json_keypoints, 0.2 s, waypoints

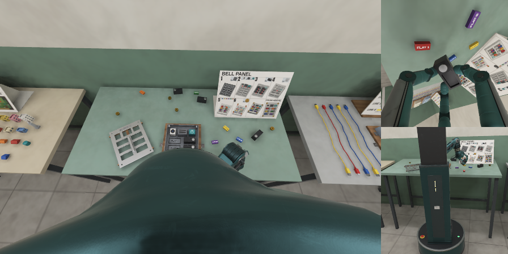R 283 -272 958, 48 -46 -74, 76 -21 62, 35, tips 0 -24 153, 26 15 155, -21 12 152. Base. Head -7 62. Camera 94 -8 1664, 47 -5 -88, -12 -99 0
{"arm": {"points": [225.4, -216.6, 1047.6, 262.4, -266.3, 941.2, 304.1, -277.8, 975.4], "thumb": [0.0, -23.6, 152.5], "index": [26.1, 15.1, 154.6], "middle": [-20.8, 12.0, 152.3]}, "base": [0.0, 0.0, 0.000], "head": [-0.117, 1.083]}

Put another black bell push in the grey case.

{"arm": {"points": [227.4, -203.0, 1056.6, 265.4, -245.9, 949.2, 301.0, -240.7, 967.3], "thumb": [0.0, -20.2, 151.4], "index": [12.8, 7.1, 150.0], "middle": [-19.0, 11.1, 151.7]}, "base": [0.0, 0.0, -0.001]}
